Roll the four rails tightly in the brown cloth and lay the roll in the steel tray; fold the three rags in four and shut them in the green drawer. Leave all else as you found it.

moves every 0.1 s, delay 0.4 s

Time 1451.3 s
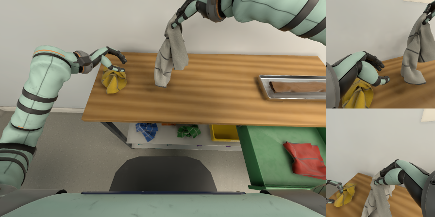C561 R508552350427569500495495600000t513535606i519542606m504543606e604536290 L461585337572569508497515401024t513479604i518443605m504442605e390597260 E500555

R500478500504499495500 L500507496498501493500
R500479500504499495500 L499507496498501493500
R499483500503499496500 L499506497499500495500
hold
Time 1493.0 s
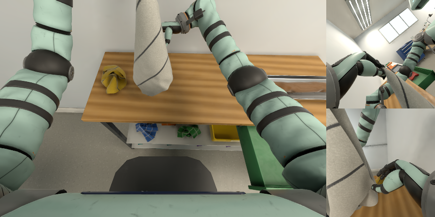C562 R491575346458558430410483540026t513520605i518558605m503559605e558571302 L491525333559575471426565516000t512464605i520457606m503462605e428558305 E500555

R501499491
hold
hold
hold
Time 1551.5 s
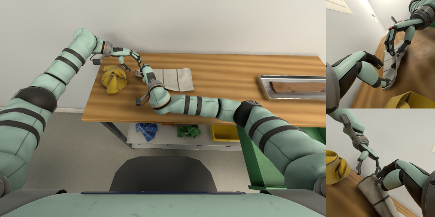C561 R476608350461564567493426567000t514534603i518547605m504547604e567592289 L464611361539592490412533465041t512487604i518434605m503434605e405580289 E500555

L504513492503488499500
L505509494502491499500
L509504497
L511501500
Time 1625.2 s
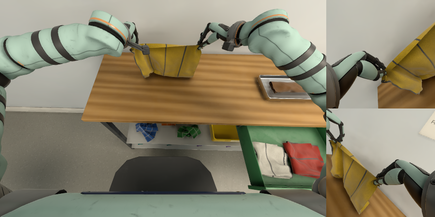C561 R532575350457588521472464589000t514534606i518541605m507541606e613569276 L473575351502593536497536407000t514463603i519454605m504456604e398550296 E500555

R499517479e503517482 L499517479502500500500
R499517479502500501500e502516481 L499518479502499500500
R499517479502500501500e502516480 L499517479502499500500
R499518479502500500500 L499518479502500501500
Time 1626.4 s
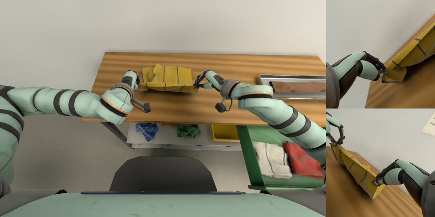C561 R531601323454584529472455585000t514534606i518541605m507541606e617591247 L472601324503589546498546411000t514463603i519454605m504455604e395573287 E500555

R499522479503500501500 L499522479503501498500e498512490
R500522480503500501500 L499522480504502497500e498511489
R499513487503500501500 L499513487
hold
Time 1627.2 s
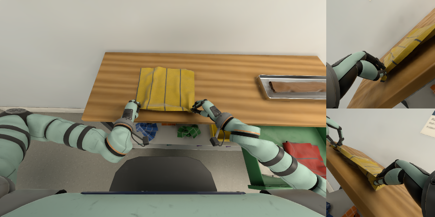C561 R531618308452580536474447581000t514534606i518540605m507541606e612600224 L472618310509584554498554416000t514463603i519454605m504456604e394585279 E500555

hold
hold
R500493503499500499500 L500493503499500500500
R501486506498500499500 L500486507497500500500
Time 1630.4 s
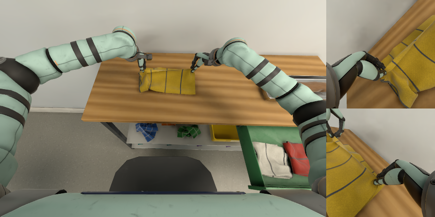C561 R534611359465594494472495596000t514534606i518541605m507541606e602578281 L475611358507599485494485401000t514462603i519454605m504455604e408559299 E500555

hold
hold
hold
hold
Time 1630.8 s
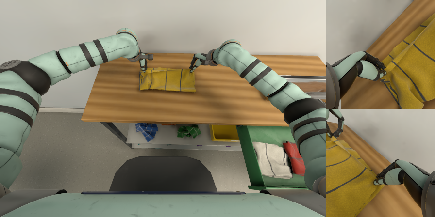C562 R534617364466594494472496596000t514534606i518541605m507541606e599580283 L475616362507598483494483402000t514462603i519454605m504455604e412562300 E500555

R500501502499500499500 L500501502
R500504504498500499500 L500504504499500500500
R500506504 L500505504498500500500
R500506504499500500500 L500505504
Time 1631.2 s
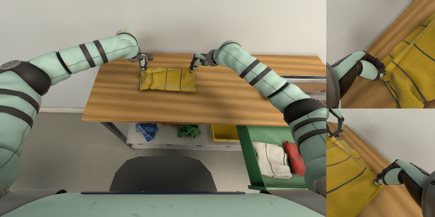C561 R534616364466594494472496596000t514534606i518541605m507541606e599580284 L475616362507598483494484402000t514462603i519454605m504455604e411562300 E500555

R500505504499500499500 L500505504499500500500
R500505504499500499500 L500505504
L500502502499500500500
hold
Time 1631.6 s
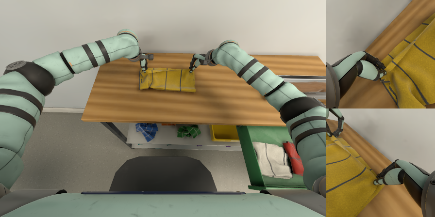C562 R534619366466594492472499596000t514535606i518541605m507541606e596580285 L475619364507598481494482402000t514462603i519454605m504455604e414563301 E500555

R500498499
hold
hold
hold
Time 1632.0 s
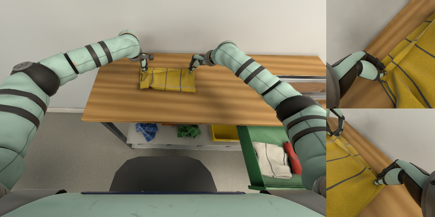C562 R534621367467594491472500596000t514535606i518541605m507541606e595581286 L475621366507598479494480402000t514462603i519454605m504455604e416564301 E500555

R500498500501500501500t501523491i498487494m497493496 L500499499505500500500t501486494i497512495m500504498
R500498501503500501500t500515495i498492497m497495497 L500499500510500500500t500495498i498506498m500501500
R500498501505500501500t499501498i500503500m498503499 L500498501512500499500t499508501i499496500m500493501
R500498501505500501500i501501500m500502499 L500498501511500499500t499508502i500498500m500495501e494503497
R500499504503500501500t500497498i501507500m500508499 L499499504508500500500t499514502i499492500m500490501
R500499507502500501500t500502498i501502499m500503500 L499499508506500500500t500507501i500497500m500497500
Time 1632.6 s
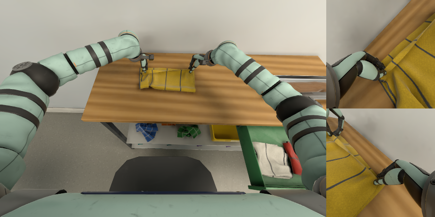C562 R534621367467594491472499596000t514535606i518542605m506541606e595581286 L475621366507598483494483402000t514462603i519454605m504455604e415564301 E500555

R500498508503500501500t501496498i500508497m500507500 L500499509505500499500t500507500i500495500m500495500
R500498507t500497500i500504499m500503501 L500499509505500499500t500502500i500499500m500499500
R500498507502500501500t500492500i500508500m500507500 L499499509505500500500t500503500i500497500m500497500
R500497507503500501500t500495501i500504501m500504500 L499498509505500500500
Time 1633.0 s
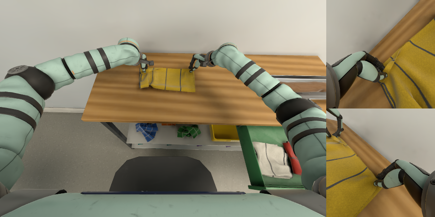C561 R535621369465594497472493596000t512532605i518544606m503544605e595582285 L475621368507600498494498400008t513470604i518450605m503450605e412565300 E500555

R500498507t500493501i500506501m500507500 L500498509505500500500t500502500i500497500m500498500
R500498507502501500500 L500499509504500500500
R500495506503500500500 L500498508504500499500i500499500m500499500
R500492504503500501500 L499497508504500500500
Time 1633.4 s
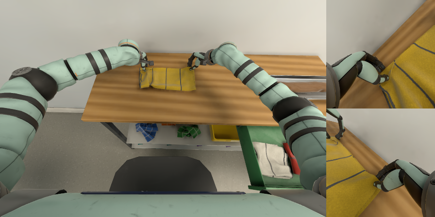C562 R535621373464593500472490595008t513529604i518550604m503550605e593582286 L475621373508600505494506400017t513476605i518446605m503446605e413567299 E500555

R500491502503500501500 L499497508504500500500
R500490501t500499500i500501500 L499496508504500499500
R497487497502501499500 L498491504504503499500
R494483493503502498500t500498500i500501500m500501500 L495485499504507499500t500501500i500499500m500499500
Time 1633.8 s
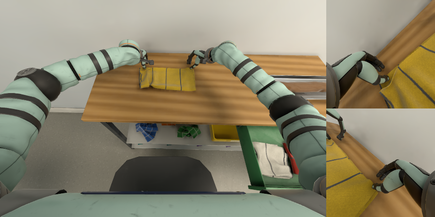C562 R535620377463593503472486595021t513523605i518556605m503557605e591582287 L475621378508599511494512401021t512478605i518443605m503444605e415568300 E500555

R492481490503502498500i500501500 L494482497504508498500
R492481489502502498500t500498500i500501500m500502500 L494481497503508497500
R493481490502502498500i500501500m500501500 L494482498503508498500
R493483491502502498500 L494483498504507498500
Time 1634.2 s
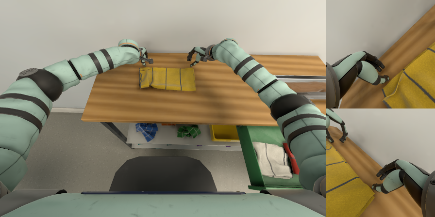C562 R534616377463593506473483595022t513522605i518557605m503557605e592581287 L475619381509598517492518402022t512478605i518443605m503443605e415568300 E500555

R496489494 L497489498
hold
R500498499500500500500 L500498499500501500500
hold
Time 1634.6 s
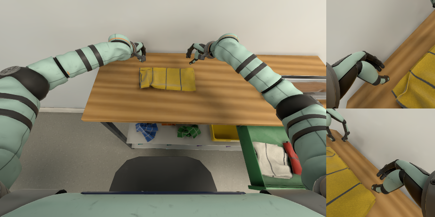C561 R532609374467594511475480595025t512520605i518558605m503558605e595580287 L473612381514597521480523405023t512478605i518442605m503442605e408564298 E500555

hold
R485498491500502498500t500498500i500502500m500502500 L496496497500507499500t500502500i500499500m500499500e496491500
R471499484500503497500 L493494496500515498500t500503500i500498500m500498500
R465499481500504496500t500497500i500503500m500503500 L491493496500518497500i500498500m500498500
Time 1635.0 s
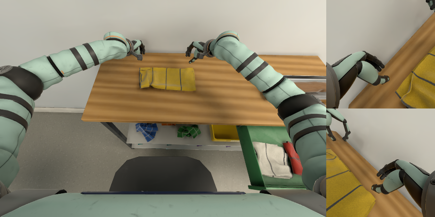C562 R531606373468594512476479595026t512520605i518558605m503559605e595579287 L472609381516596522477525406023t512479605i518442605m503442605e406563297 E500555

R465499481499504496500 L491493496499518497500i500498500m500498500
R466499482499504496500t500497500i500503500m500503500 L491492497500517498500t500502500i500498500m500498500
R467499482500504496500m500502500 L492492498500517498500t500502500i500498500m500498500
R468499481500504497500t500497500i500503500m500503500 L493493497500518497500t500503500i500498500m500498500
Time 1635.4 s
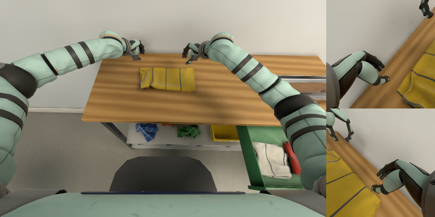C561 R524607370470595513478480596028t512519605i518560605m503560605e592581287 L470608380520596520467526409025t512480605i518442605m503442605e403560297 E500555

R467500481499504497500 L493493495500518497500i500498500m500498500
R468503482499504495500t501498500i500502500m500502500 L494495493500519497500i500498500m500498500
R469506482499504494500t501498500 L497496492499519497500t501502500i500498500m500498500
R470507483499504494500i500501500m500501500 L498497492498519498500
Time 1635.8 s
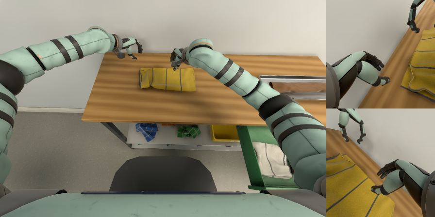C561 R508607361478596514484482597034t512516605i518563605m503563605e580585291 L467606379528595512443527422031t512482605i518439605m503439605e401559296 E500555

R471508482498504494500t500498500i500502500m500502500 L498498491498519498500t500502500i500498500m500498500
R471508482498504494500e467501502 L498498491499519498500
R470507482498504494500t500498500i500502500m500502500 L498497491499519498500t500502500
R470507483498504494500 L498497492498519498500i500499500m500499500e540497516
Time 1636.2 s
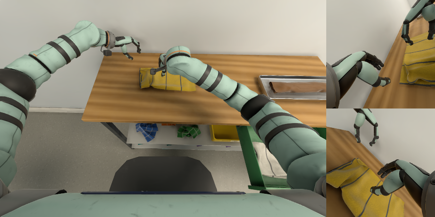C561 R496609355484598514488484598038t513514605i518565605m503565605e570588292 L465604377534594504427529439035t512484604i518437605m503437605e403564296 E500555

R473507484499504495500 L499497492498518499500e549491518
R484504489 L501499492498511500500e536489513
L502499495499504501500e517493506
R501498498500500500500 Le507497503
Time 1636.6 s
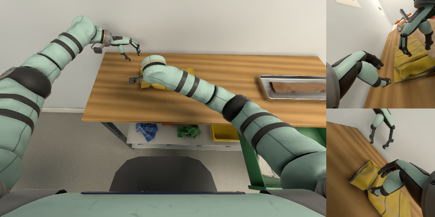C561 R482613347494599511493488599042t513512605i518567605m503567605e555589292 L463604373537593492413531462038t513486605i518435605m503435605e412565299 E500555

hold
L501497497
hold
hold
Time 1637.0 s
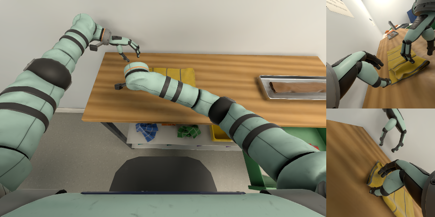C562 R475616343499599511496489599043t513511605i518567605m503568605e546589291 L463604371536592483408532477040t513487604i518435605m503434605e425562304 E500555

hold
hold
R502499499
hold
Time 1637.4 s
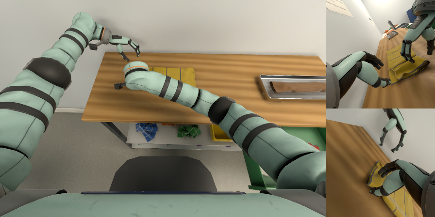C562 R475615343499599510496490599043t513511605i518567605m503568605e546589291 L463604371536592483408532477040t513487604i518435605m503434605e424562304 E500555

R502498499
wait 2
R502503499
R503507499
R504508498
R504508498
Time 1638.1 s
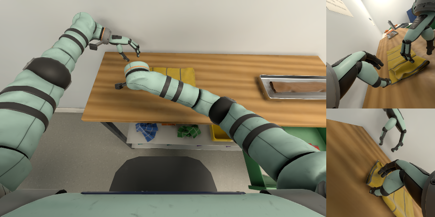C562 R475615343499599510496490599043t513511605i518567605m503568605e546589291 L463604371536592483408532477040t513487604i518435605m503434605e424562304 E500555

R503508498
R503508498499500500500
R502506498498500500500
R501503499497500500500t500503500i500497500m500497500
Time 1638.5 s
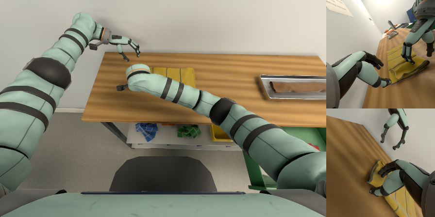C562 R476618343499599510497490599043t513511605i518567605m503568605e547590290 L463604371536592483408532477040t513487604i518435605m503434605e424562304 E500555

R501502501497500500500t500505500m500498500
R501501502t500509499i499494499m500497499
R501501503501500500500t501516498i499491499m500496499
R501501503t501514498m500496499
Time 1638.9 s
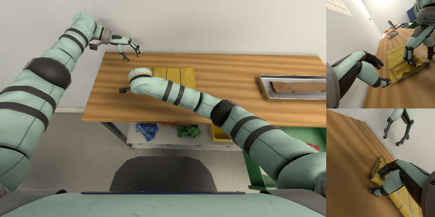C562 R477622342500600509496491600043t513512605i518567605m503568605e548592290 L463604371536592483408532477040t513487604i518435605m503434605e424562304 E500555

R501501502502500500500t501514497i500493499m500495499
R501500502t501511497i500493498m500494499
R501499501502500500500t500509498i500493499m500494500
R501499501503500500500t500506499i500494499m500495500
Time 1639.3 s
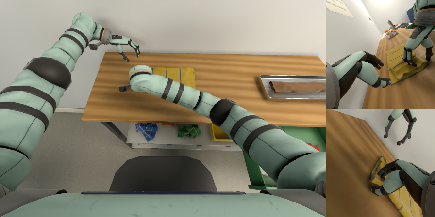C561 R477622344499600506496494600033t513518604i517561605m503564605e547591290 L463604371536592483408532477040t513487604i518435605m503434605e425562304 E500555

R500498501503500500500t500505499m500496500
R500498501503500500500t500505499i500495499m500496499
R501499500504500501500t500505499m500496500
R501499500504500501500i500495499
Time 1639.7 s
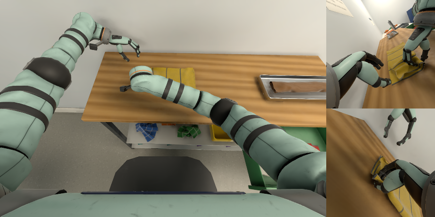C562 R477623345500600509496491600011t514532601i517553603m503558604e548591290 L463604371536592483408532477040t513487604i518435605m503434605e424562304 E500555

R501498501504500500500t501505499i500494499m500497500
R501498501504500500500t501506498e502496503
R501499500i500493498m500497499
Rt500507498i500493498
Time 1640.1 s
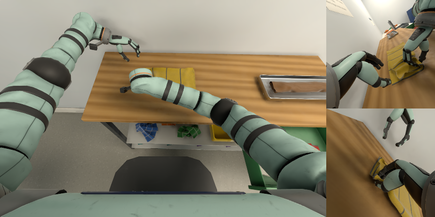C562 R477623346499599514496486599004t514535601i517550604m503552604e549591290 L463604371536592483408532477040t513487604i518435605m503434605e424562304 E500555

Rm500497500
Ri499493498
Rt500508497i499492497m500497499
Ri499491497m500496499
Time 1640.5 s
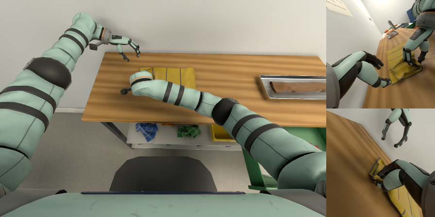C562 R477623346499598518496482598002t514535602i518550604m503551604e549590291 L463604371536592483408532477040t513487604i518435605m503434605e425562304 E500555

R501498499
R501495499504499502500
R502492500507498504500t501509497
R503491500508498505500
R503491500508498505500i500491497
R503491500508498505500m501496499
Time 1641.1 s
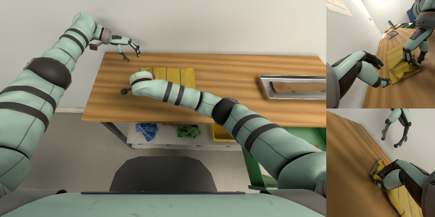C562 R477622346499598519496481598001t514535602i517549605m503549604e549590291 L463604371536592483408532477040t513487604i518435605m503434605e425562304 E500555

R503491501509498505500t500509496
R503491501510497505500t500510496 L502500495
R504491502511496506500i499490496m500496498 L504502494
R504492502511496506500 L505502494
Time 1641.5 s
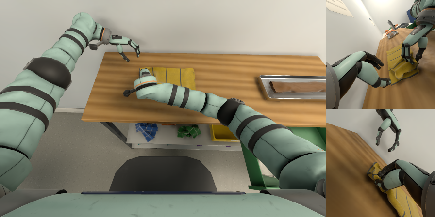C562 R477619347490594532495467594001t514536602i518549605m503549605e555591290 L463604371536592483408532477040t513487604i518435605m503434605e425562304 E500555

R504492502511496506500e515496502 L505502494
R505492503511495506500 L504502494
R505491503512495505500 L504503495
R504492502512496505500 L504503495
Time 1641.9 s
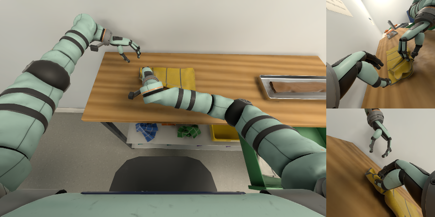C562 R478615349482588544494454588001t514536602i518549605m504548605e560592290 L464605371536592483408532477040t513487604i518435605m503434605e423564303 E500555

R504492502511496506500 L505502494
R504491503511495506500 L504502494
R503492503511495505500 L504502495
R503495501507497503500
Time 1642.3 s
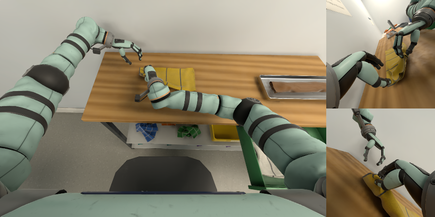C562 R479612351471575559492437577000t514536602i517549605m504548605e567591290 L465607369536592483408532477040t513487604i518435605m503434605e421567302 E500555

hold
hold
hold
hold
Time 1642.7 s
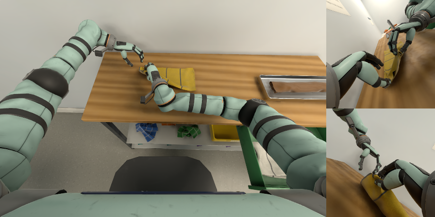C562 R480609353462565566492427567000t514536602i517549605m504548605e571591290 L467608368536592483408532477040t513487604i518435605m503434605e419569301 E500555

hold
L501498497
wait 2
L502500494501496499500t500501500i500499500m500499500e491512492
L504502490501492498500
L504502488502491497500m500499500
